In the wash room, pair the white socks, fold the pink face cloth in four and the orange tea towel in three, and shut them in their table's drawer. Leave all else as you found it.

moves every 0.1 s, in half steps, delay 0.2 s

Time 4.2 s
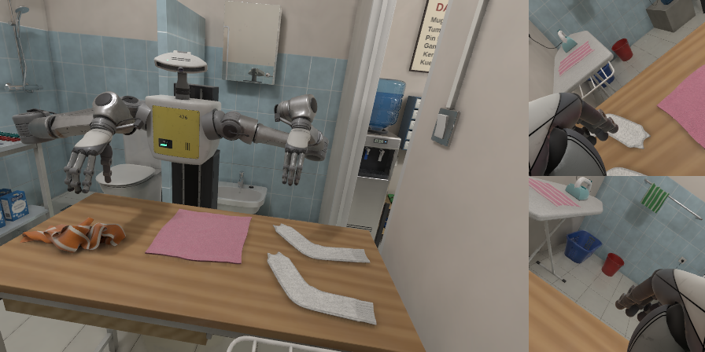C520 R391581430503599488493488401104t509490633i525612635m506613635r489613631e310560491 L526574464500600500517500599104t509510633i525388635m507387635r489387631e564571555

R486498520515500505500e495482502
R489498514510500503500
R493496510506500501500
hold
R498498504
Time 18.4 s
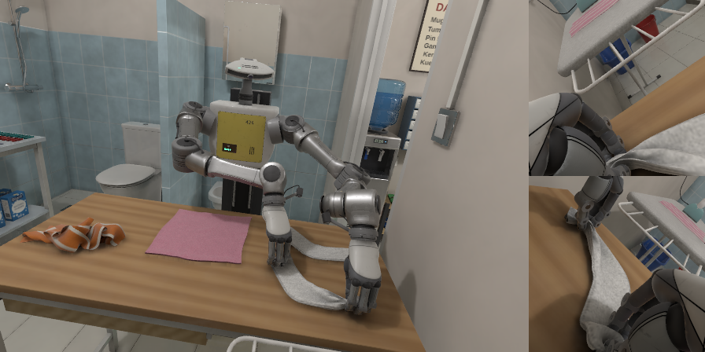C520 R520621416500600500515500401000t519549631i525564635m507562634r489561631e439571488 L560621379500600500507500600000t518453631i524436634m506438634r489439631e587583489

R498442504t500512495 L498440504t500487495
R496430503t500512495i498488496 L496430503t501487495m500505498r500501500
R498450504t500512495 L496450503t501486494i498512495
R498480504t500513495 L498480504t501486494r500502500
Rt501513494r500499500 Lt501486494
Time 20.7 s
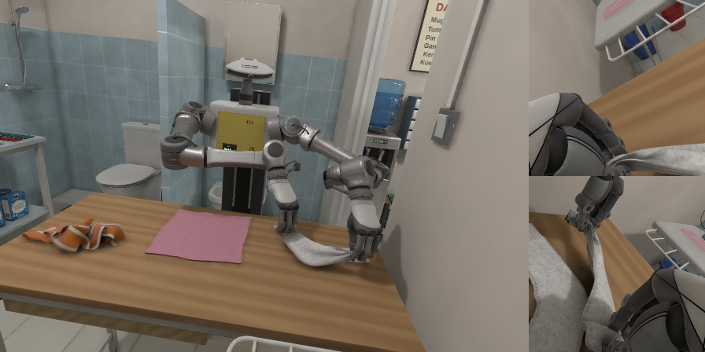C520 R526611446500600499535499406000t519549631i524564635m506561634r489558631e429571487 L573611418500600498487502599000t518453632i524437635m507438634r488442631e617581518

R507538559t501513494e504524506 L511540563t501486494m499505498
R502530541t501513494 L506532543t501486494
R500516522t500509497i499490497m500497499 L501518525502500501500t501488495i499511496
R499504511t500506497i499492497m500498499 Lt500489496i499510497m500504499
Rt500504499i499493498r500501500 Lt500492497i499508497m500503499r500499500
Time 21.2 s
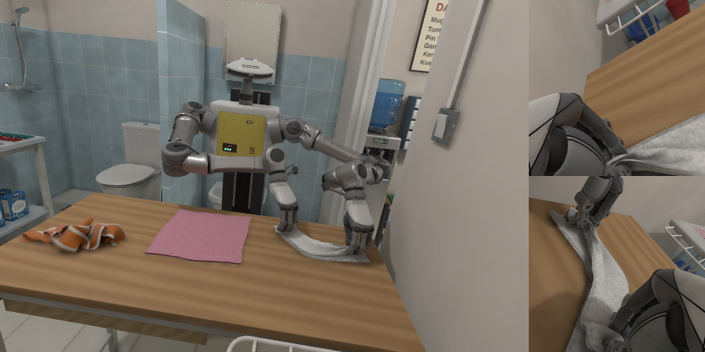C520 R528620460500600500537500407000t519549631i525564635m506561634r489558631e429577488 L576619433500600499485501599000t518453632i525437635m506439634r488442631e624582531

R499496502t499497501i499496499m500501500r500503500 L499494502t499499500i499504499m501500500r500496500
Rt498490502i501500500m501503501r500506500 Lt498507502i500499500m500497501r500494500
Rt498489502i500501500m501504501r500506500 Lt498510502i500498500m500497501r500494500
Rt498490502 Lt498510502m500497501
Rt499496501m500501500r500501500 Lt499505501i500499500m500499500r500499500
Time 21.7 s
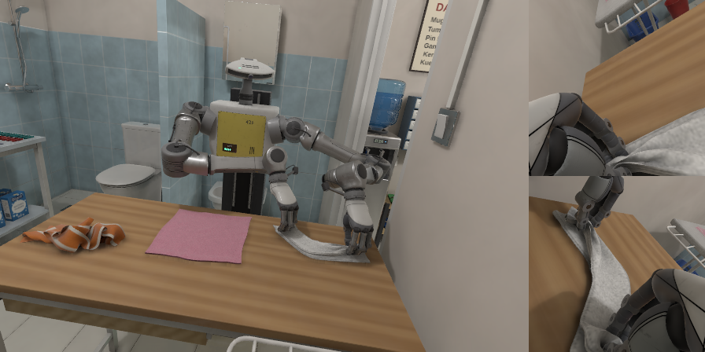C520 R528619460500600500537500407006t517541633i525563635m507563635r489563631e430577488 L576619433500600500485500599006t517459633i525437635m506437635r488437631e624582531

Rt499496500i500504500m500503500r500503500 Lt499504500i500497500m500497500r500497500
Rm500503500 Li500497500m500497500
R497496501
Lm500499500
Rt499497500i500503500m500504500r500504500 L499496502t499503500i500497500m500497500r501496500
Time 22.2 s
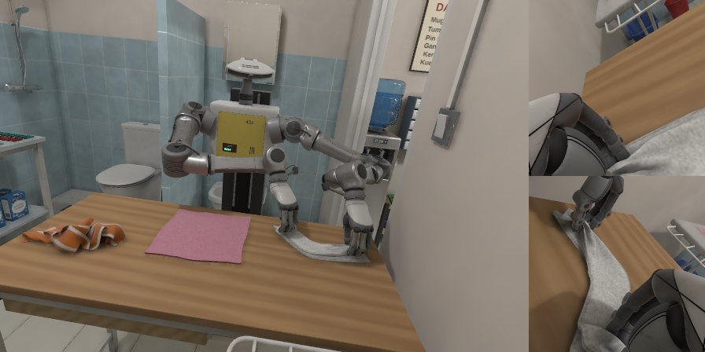C520 R528619460500600500537500407017t516534634i525568635m507567635r489567631e429577488 L576619433500600500485500599017t516466634i525433635m506433636r488433631e624582531

Li500497500
Lr500497500
R498496504 L496496503r499500500
R498488504t499497500i500503500m500503500r500503500 L496486503t500502500i500498500m500498500r500499500
R499474502t500499500i500501500m499500500r500501500 L499470502t500501500i500499500m500499500r501500500
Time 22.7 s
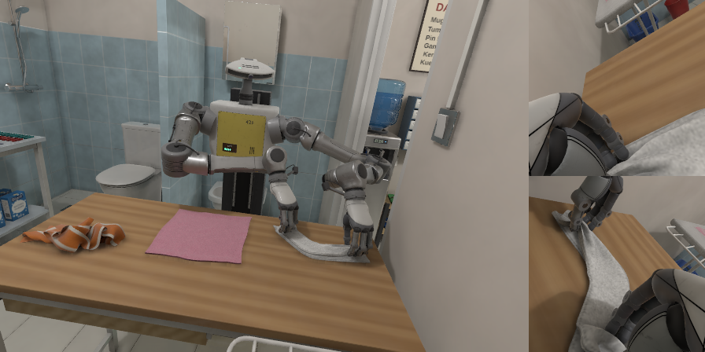C520 R528619460500600500537500407023t515531634i525570635m507571635r489571631e429577488 L576619433500600500485500599023t515469634i525430635m506430636r488429631e624582531

R499464502t499496500i500504500m500503500r500503500 L500460504t500502500i500498500m500497500r500497500
R500462500t500499500i500501500m500501500r500501500 L499458506t500501500i500499500m500499500r500499500
R504466495t499496500i500504500m500504500r500504500 L497460510t500503500i500497500m500497500r500497500
R509470491t500498500i500502500m500502500r500502500 L500462513t500501500i500499500m500500499r500499500
R512472488500496500500t499496500i500503500m500504500r500503500 L502466519t500502500i500498500m500498500r500498500
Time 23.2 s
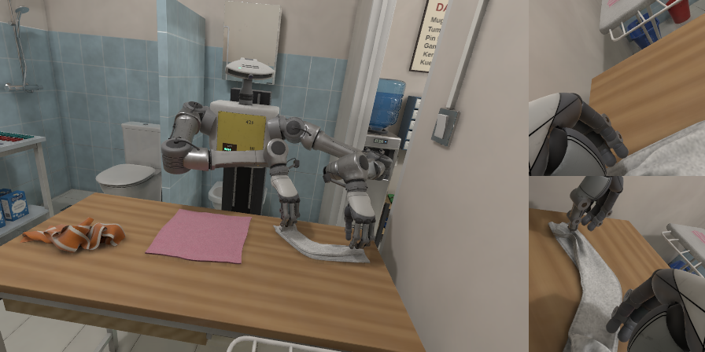C520 R529611459500600500537500407030t515528634i525574635m507574635r489575631e430573487 L576610434500600499485501599028t515471634i525427635m506427636r489427631e625577530

R516476486498490499500t500498500m500502500 L501468525
R517484484498484499500t499496500i500503500m500503500r500503500 L503472526500502500500
R518488482500476500500t500498500 L503478526500506500500t500501500r500499500
R519490480500472500500t499496500i500503500m500503500r500503500 L502482528500506500500
R521492479499470497500t500499500 L501482530500506500500
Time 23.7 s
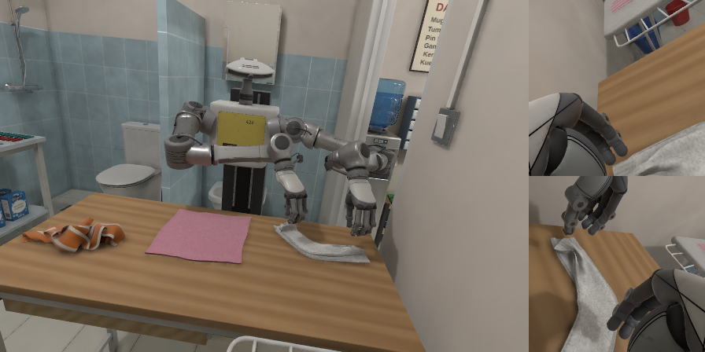C520 R534606455499600500547500412039t514523634i525578635m507578635r489579631e433568487 L577603440500600499487501599031t515473634i525425635m506425636r489425631e628571534

R523492476499470497500t499497500i500503500m500503500r500503500 L504482533501506498500
R525494472498472499500t500499500i500502500e518482500 L503484535502506501500e515468529
R530496470498472499500t499496500i500503500m500503500r500503500 L504484538502506501500
R530498470501470498500t500499500i500501500r500501500 L505484540500506500500
R531498468501470498500t499496500i500503500m500503500r500503500 L505484540500506500500
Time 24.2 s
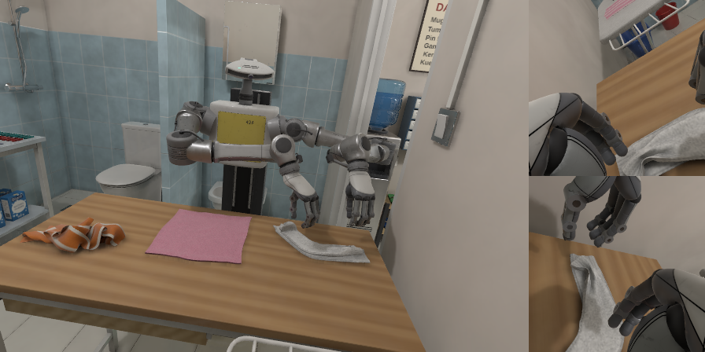C520 R541605447499600500569500428045t514520634i525582635m507582635r489583631e437565487 L578599448500600500493500600032t515473634i525425635m506425636r489424631e632563543

R528498469498470499500t500499500i500501500m500501500r500501500 L505486540500506500500
R528498469498472499500t499496500i500503500m500503500r500503500 L505486540500506500500
R528500474498474499500t499494500i500506500m500505500r500506500e548480510 L504486538
R520500483499482497500t499491500i500509500m500509500r500509500e534480508 L502490528500502500500
R506496492499492497500t498490500i500511500m500510500r500511500 L502494514
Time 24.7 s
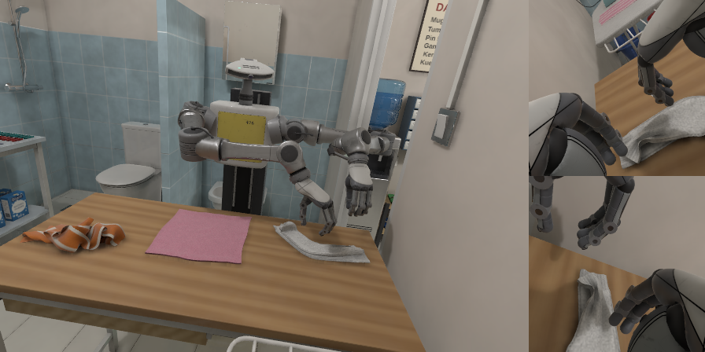C520 R549606438499600500586501449054t513516634i525586635m507586635r489587631e447560488 L580596458500600499498501600032t515473634i525425635m506425636r489424631e634558554

Rt499492500i500508500m500508500r500508500
Rm500505500 L497498501
hold
hold
hold
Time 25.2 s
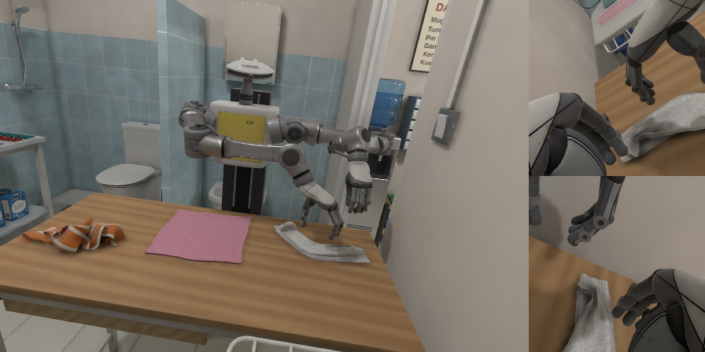C520 R550605437500600500588500452076t511505634i525597635m507598635r489598632e448559489 L580595459500600499498501600032t515473634i525425635m506425636r489424631e635559555

hold
L498496504
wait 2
R498504504
R499532502e511500501
R499562502e511500501
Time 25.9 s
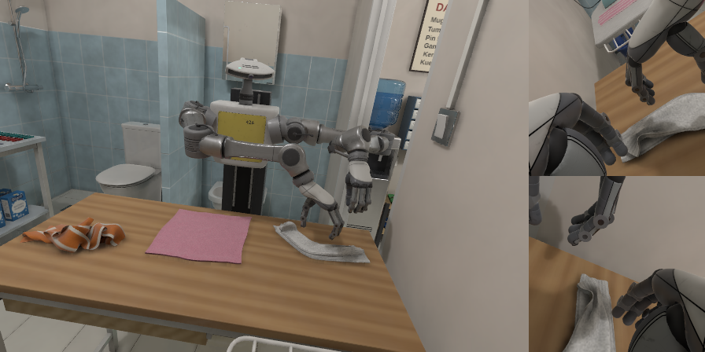C520 R550606437500600500588500452076t511505634i525597635m507598635r489598632e448559489 L580595460500600499498501600032t515473634i525425635m506425636r489424631e635559555

R497566501e510506503
R496554503e510506503
R498538504500500500500e511500505 L498498504
R498526504e511502505
R498512504e510500503
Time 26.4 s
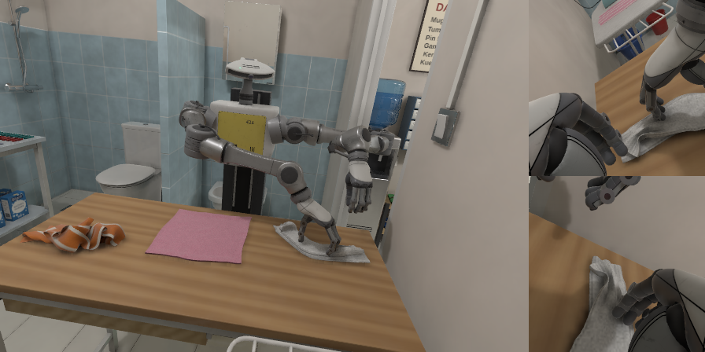C520 R550621437500600500588500452076t511505634i525597635m507598635r489598632e449559489 L580595460500600499498501600032t515473634i525425635m506425636r489424631e635559555

Re511504501
Rt500503500i500497500m500497500r500497500
Rt500508500i500494500r500494500
Rt501518499i499490500m500495500
Rt501525498i499486500m500492500r500495500
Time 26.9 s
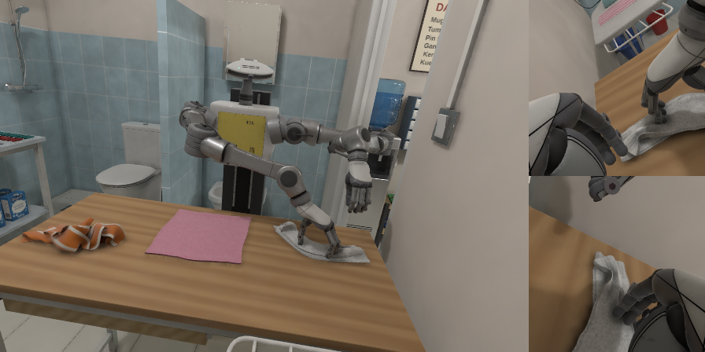C520 R550622437501600500588499453075t511505634i525596635m507597635r489595631e450559489 L580595460500600499498501600032t515473634i525425635m506425636r489424631e635559555

Rt501524498i499486500m500491500r500495500
Rt500514498i500488499m500490500r500493500
Rt499505499i500493499m500494500
Rt498494501i500499500m500499500r500499500
Rt497485502i501506501m500503501r500503500
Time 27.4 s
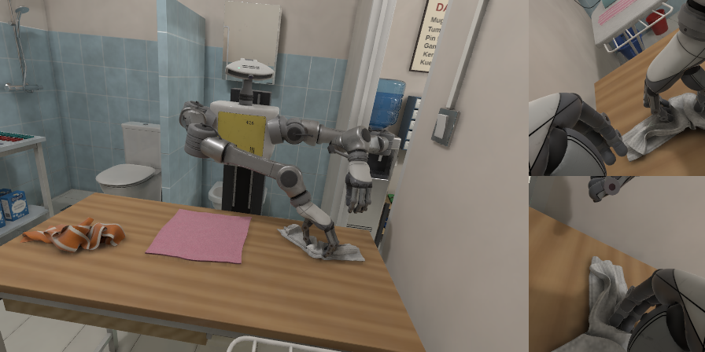C520 R551622437501600500588499452036t515531632i524581635m507585634r489586632e450559489 L580595460500600499498501600032t515473634i525425635m506425636r489424631e635559555

Rt497483502i501508501m500504501r500504500
Rt497484501i501509501m500504501
Rt498488500i500507500m500504501
Rt498491500i500506500
Rt499494500m500503501
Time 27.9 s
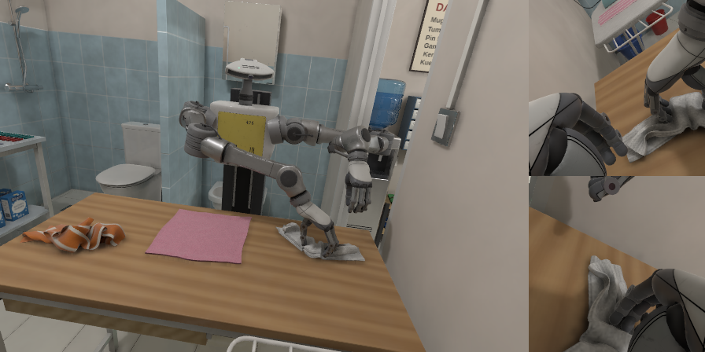C520 R550622437501600500588499452058t512513634i525588635m507588635r489589632e450559489 L580595460500600499498501600032t515473634i525425635m506425636r489424631e635559555

Rt500501500i500501500m500501500r500496500
Rt501512500i500494500m500498500r500494500
Rt502522498i500489499m500495499
Rt502527496i499486499m500493499
Rt502523495i499487498m500492499r500497500
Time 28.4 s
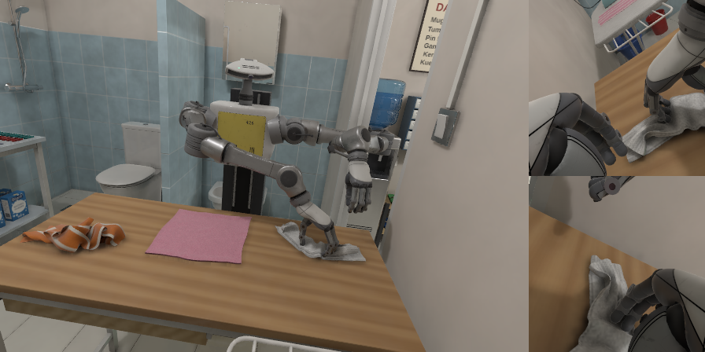C520 R550622437500600500588500452052t513517634i525586635m507587635r489584632e450559489 L580595460500600499498501600032t515473634i525425635m506425636r489424631e635559555

Rt500514497i499489499m500492500r500494500
Rt499507499i500491499m500493500r500492500
Rt498500501i500495500r500492500
Rt498498501m500497500r500493500
Rt498496502i500499501m500498501r500495500
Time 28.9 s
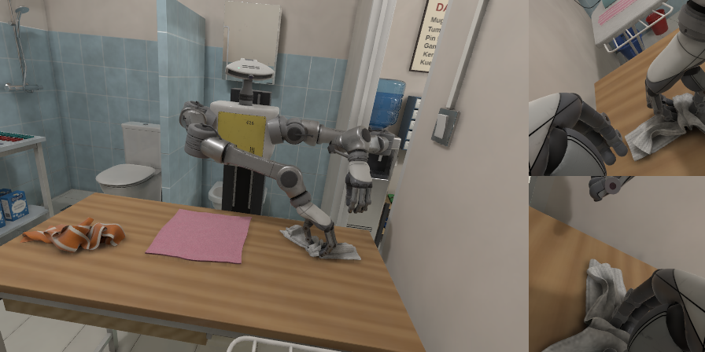C520 R551622437501600500588499452018t517539631i524572634m507575633r489576632e450559489 L580595460500600499498501600032t515473634i525425635m506425636r489424631e635559555

Rt498498501i500498500m500498501
Rt499505499i500494499m500496500r500498500
Rt500510498i500492499m500495500r500497500
Rt500513496i499491498m500495499
Rt500512496i499492498m500495499r500497500
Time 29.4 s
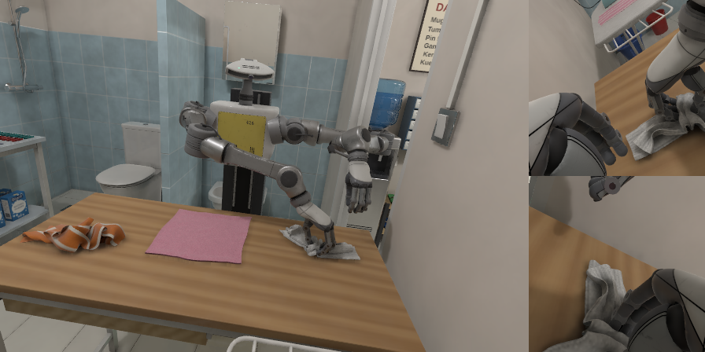C520 R550622437501600500588499452014t517539631i524568634m507571634r489570632e450559489 L580595460500600499498501600032t515473634i525425635m506425636r489424631e635559555

Rt500512496i499491498m500495499r500497500
Rt500511496
Rt500512496m500495499
Rt500513495i499491497r500498500
R496502503t500513495m499495499
Rt500513495i499490497r500498500e507490504
R496500503t500513495
R496498505t500513495m500495499e511486501
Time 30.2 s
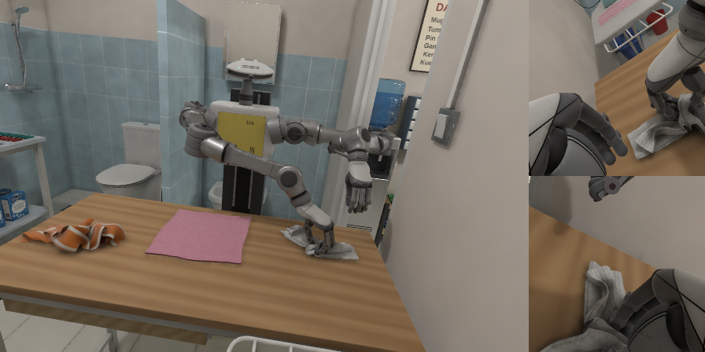C520 R551622437501600500588499453009t517541632i524566634m506567634r489565632e450558489 L580595460500600499498501600032t515473634i525425635m506425636r489424631e635559555

R496496505t501514495r500499499
Rt501514495
R498496504t501514495i499490497m500495498r500499500
R498494504t501514495m500494498r500499500
R498480504t501515495i499489497
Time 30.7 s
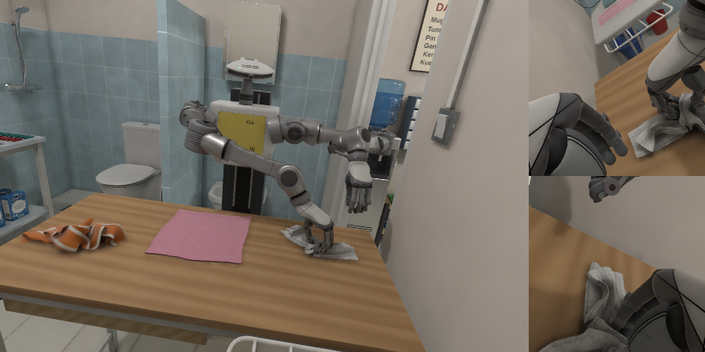C520 R550621437500600500588500453009t517541632i524566634m506567634r489564631e450555489 L580595460500600499498501600032t515473634i525425635m506425636r489424631e635559555

R498462504t501515495r500498500
R496436503t501515494
R496418503t501516494i499489496m500494498
R499406502t501516494
R498410504t501516494e509452504
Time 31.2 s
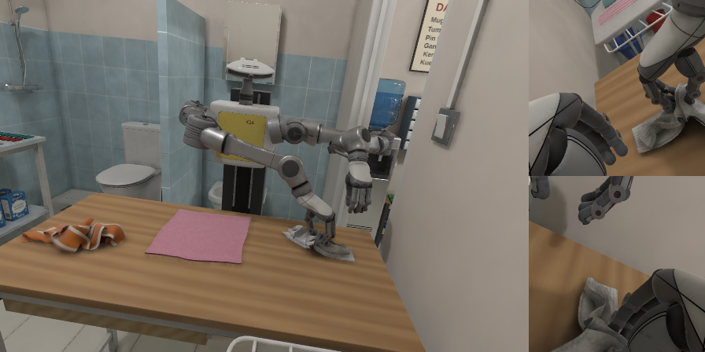C520 R550609437500600500588500452009t517541632i524566635m507566634r489563632e449548488 L580595460500600499498501600032t515473634i525425635m506425636r489424631e635559555

R496442503t501516494r500499500e509464504
R498478504t501516494i499489496e507490504
Rt501516494
Rt501516494
Rt501516494m499494498
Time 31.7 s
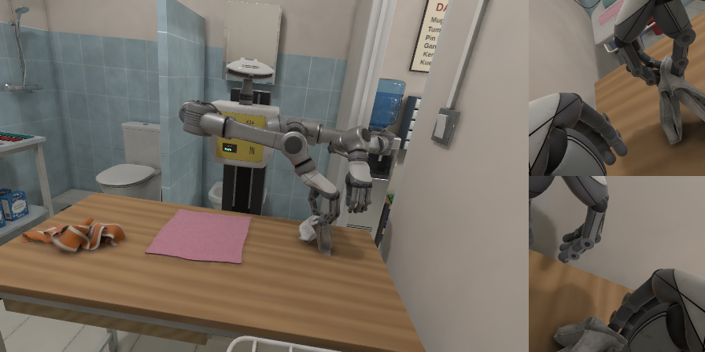C520 R550597437500600500588500452009t517541632i525565635m507566635r489562632e449541489 L580595460500600499498501600032t515473634i525425635m506425636r489424631e635559555

Rt501516494
Rt501516494
Rt501517494
Rt501517494
R498494504t501517494 L499492502
R498482504t501517494i498488497m500493498r500499500e508486502 L498480504e499480497
R496464503t501517493i498488496e508468502 L498466504e499464497
R496450503t501517493e508460502 L498452504e499456497
R498446504t501518493i499487495m500493497r500498499e508460502 L498446504e500454496
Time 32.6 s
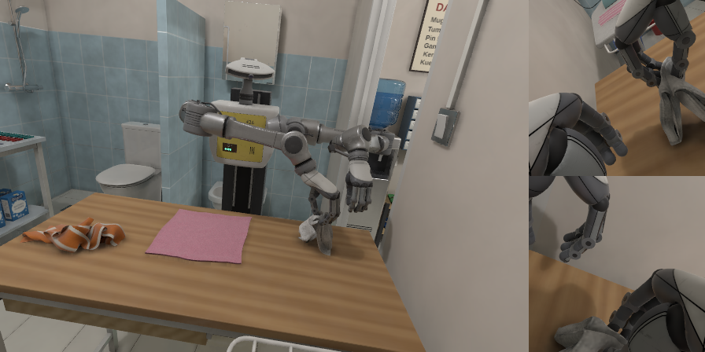C520 R550595437500600500588500452008t517541633i524566635m506566635r489562632e449537489 L580593460500600499498501600032t515473634i525425635m506425636r489424631e635555555

R498446504t501518493i499487496e508458502 L499446502e500452496
R498456504t501518493e508462502 L499454502e499456497
R496460503t501518493e506464501 L499458502e499458497
R496460503t502518493m500493497e506462501 L498458504e499458497
R498466504t502519493e508466502 L498466504e501464498
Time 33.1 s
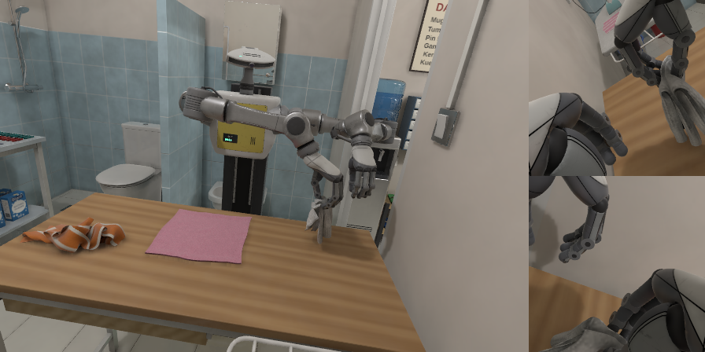C520 R550582437500600500588500452008t517541633i525565635m507565635r489561631e449525489 L580580460500600499498501600032t515473634i525425635m506425636r489424631e635542555

R498480504t502519493 L498482504
Rt502519493
Rt502519493m499492497
Rt502519492i498487495r500498500
Rt502519492
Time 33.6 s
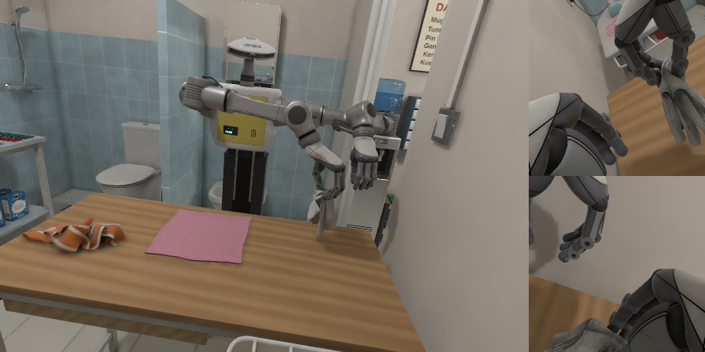C520 R550577437500600500588500452008t517541633i525565636m507565635r489561631e449521489 L580575460500600499498501600032t515473634i525425635m506425636r489424631e635538555

Rt502519492
Rt502519492
Rt502519493
Rt502519493 B499499500
Rt502519492 B493493500
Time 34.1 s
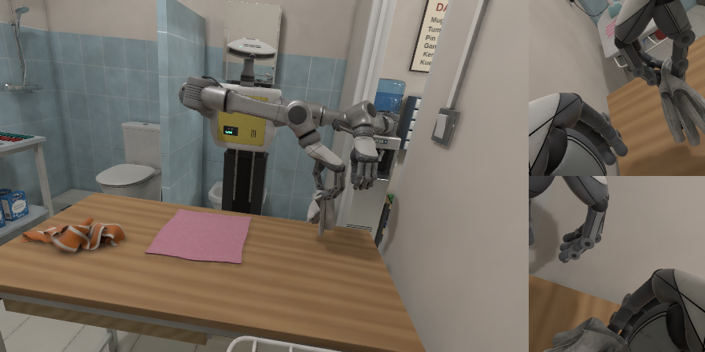C520 R550576437500600500588500452008t517541633i524565635m506565635r489559632e449520489 L580575460500600499498501600032t515473634i525425635m506425636r489424631e635538555

Rt502519492 B484484501
Rt502519492 B474475501
Rt502519492 B466467501
Rt502519493 B460461500
Rt502519493 B456457501
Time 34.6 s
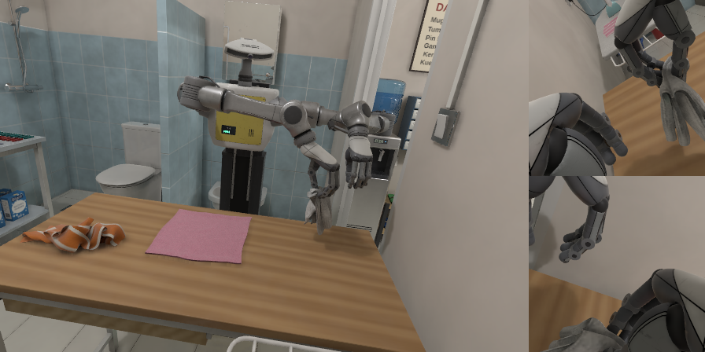C520 R544577446500600500588500453008t517540633i524565635m506565635r489559632e439520500 L574575468500600500498500600032t515473634i525425635m506425636r489424631e626538567

Rt502519493 B454456501
Rt502519492 B455456501
Rt502519492 B458459501
Rt502519492 B463464501
Rt502519493 B470471500
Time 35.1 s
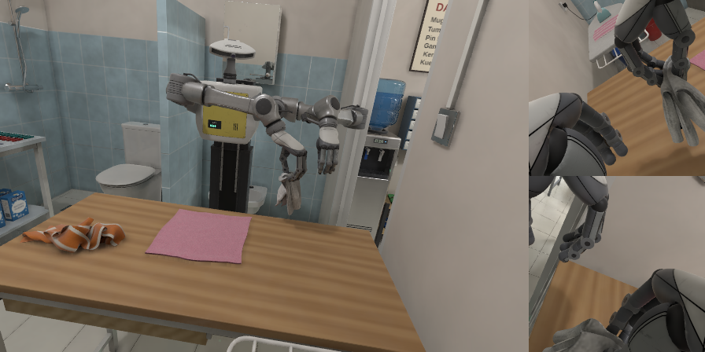C520 R524576473500600500588500453008t517540633i524565635m506565635r489559632e421520526 L554575495500600499498501600032t515473634i525425635m506425636r489424631e606538593

Rt502519493 B478479500
Rt502519493 B487488500
Rt502519492
R500500500t502519492
Rt502519492
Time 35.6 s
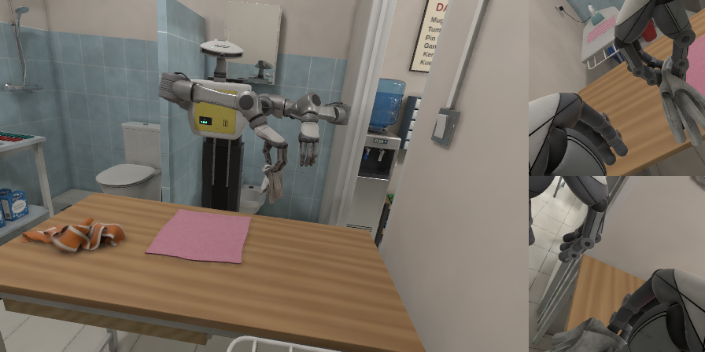C520 R514576487500600500588500453008t517540633i524565635m506565635r489559632e413521538 L544574509500600499497501600032t515473634i525425635m506425636r489424631e598538605

Rt502519493
Rt502519493
Rt502519493
Rt502519492
Rt502519492
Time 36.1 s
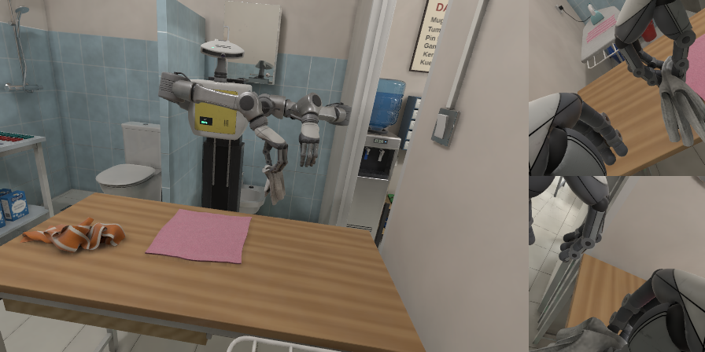C520 R514576486500600500588500453008t517540633i524565635m506565635r489559632e412520537 L544575509500600499497501600032t515473634i525425635m506425636r489424631e598538605

Rt502519492
Rt502519493
Rt502519493
Rt502519493
Rt502519492
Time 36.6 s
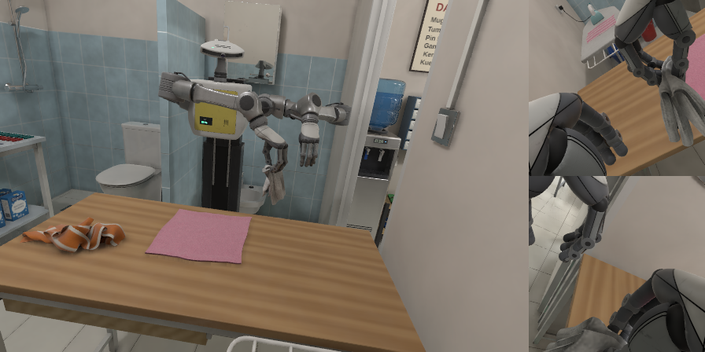C520 R514577486500600500588500453008t517540633i524565635m506565635r489559632e412520537 L544575509500600499497501600032t515473634i525425635m506425636r489424631e598538605

Rt502519492
Rt502519492
Rt502519493
Rt502519493
Rt502519493
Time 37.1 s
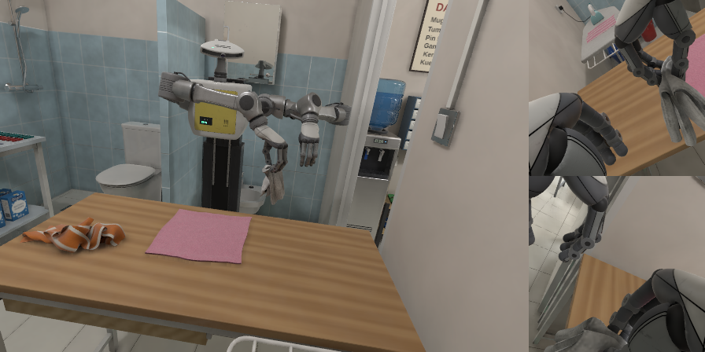C520 R514577486500600500588500453008t517540633i524565635m506565635r489559632e412520537 L544575509500600499497501600032t515473634i525425635m506425636r489424631e598538605

Rt502519492
Rt502519492
Rt502519492
Rt502519493
Rt502519493
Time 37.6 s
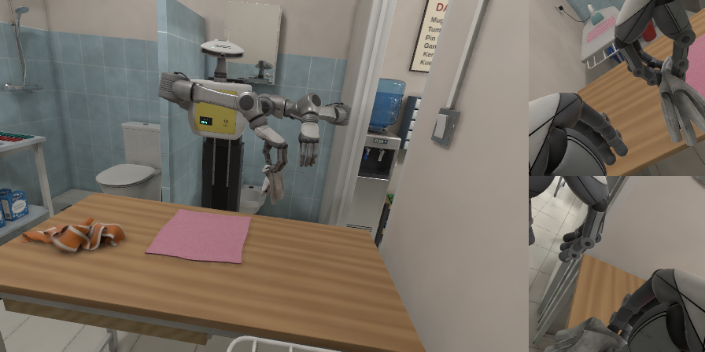C520 R514577486500600500588500453008t517540633i524565635m506565635r489559632e412520537 L544575509500600499497501600032t515473634i525425635m506425636r489424631e598538605

Rt502519493
Rt502519492
Rt502519492
Rt502519492
Rt502519493
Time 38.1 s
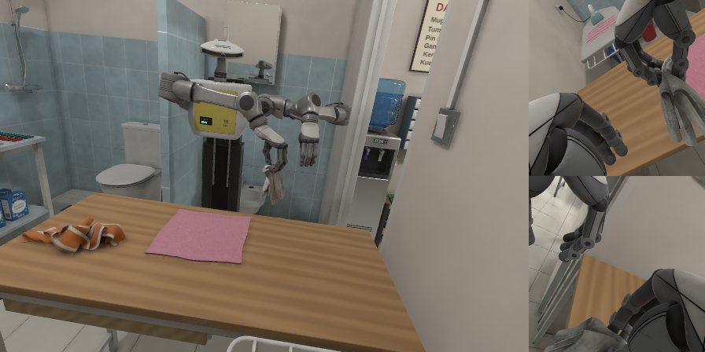C520 R514577486500600500588500453008t517540633i524565635m506565635r489559632e412520537 L544575509500600499497501600032t515473634i525425635m506425636r489424631e598538605

Rt502519493
Rt502519493
Rt502519492
Rt502519492
Rt502519492
